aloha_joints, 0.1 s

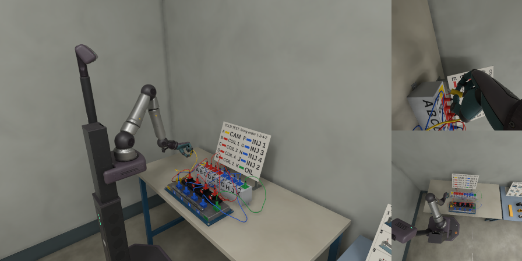R joints -21 45 -12 130 29 -56 -42, 519 -31 175, 39 -60 -70, 92 32 24, 2, tips 18 34 106, 19 57 108, 6 45 63, -10 42 56, -22 42 51. Torso joints 806. Base. Camera -396 -1322 903, 56 76 -32, 79 -61 -4
[-0.372, 0.788, -0.216, 2.272, 0.502, -0.984, -0.735, 0.02, 0.018, 0.034, 0.106, 0.019, 0.057, 0.108, 0.006, 0.045, 0.063, -0.010, 0.042, 0.056, -0.022, 0.042, 0.051, 0.806, 0.000, 0.000, 0.000]

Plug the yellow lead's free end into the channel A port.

[-0.450, 0.791, -0.281, 2.277, 0.614, -0.987, -0.908, 0.00, 0.018, 0.040, 0.103, 0.020, 0.049, 0.104, 0.006, 0.045, 0.063, -0.010, 0.043, 0.056, -0.021, 0.042, 0.051, 0.806, 0.000, 0.000, 0.000]
